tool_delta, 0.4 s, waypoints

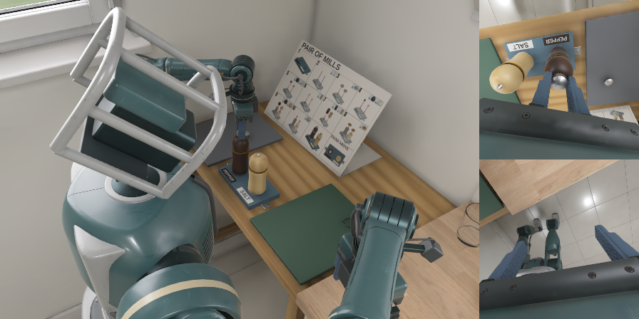R 204 653 394, 0 100 0, 32 0 -95, 110. L 16 803 1043, 0 100 0, -14 0 99, 24. Base. Camera 977, 1 66 75, 100 -2 0

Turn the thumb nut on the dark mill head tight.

R499499500500500500500 L500500499500500500515 B500500500
